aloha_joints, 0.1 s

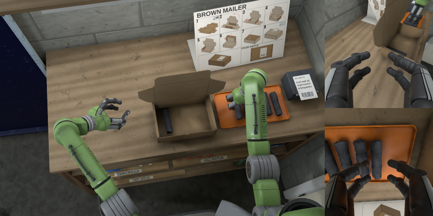R joints 6 9 64 37 49 -131 -49, 598 -250 887, 9 0 -100, -1 100 0, 35, tips 18 -26 147, 18 26 147, -18 26 147, -18 -26 147. L joints 29 -6 87 27 97 -122 57, 589 241 1008, 42 -70 -58, -86 -51 0, 35, tips 18 25 147, 18 -25 147, -18 -25 147, -18 26 146. Torso joints 667. Base. Camera 104 146 2204, 37 -5 -93, -15 -99 -1
[0.499, -0.097, 1.513, 0.463, 1.700, -2.121, 1.001, 0.27, 0.018, 0.025, 0.147, 0.018, -0.025, 0.147, -0.018, -0.025, 0.147, -0.018, 0.026, 0.146, 0.107, 0.150, 1.116, 0.643, 0.849, -2.295, -0.847, 0.28, 0.018, -0.026, 0.147, 0.018, 0.026, 0.147, -0.018, 0.026, 0.147, -0.018, -0.026, 0.147, 0.667, 0.000, 0.000, 0.000]

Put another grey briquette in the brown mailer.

[0.499, -0.097, 1.513, 0.463, 1.700, -2.121, 1.001, 0.27, 0.018, 0.025, 0.147, 0.018, -0.026, 0.147, -0.018, -0.026, 0.146, -0.018, 0.026, 0.146, 0.109, 0.142, 1.094, 0.657, 0.831, -2.266, -0.868, 0.28, 0.018, -0.026, 0.147, 0.018, 0.026, 0.147, -0.018, 0.026, 0.147, -0.018, -0.026, 0.147, 0.667, 0.000, 0.000, 0.000]
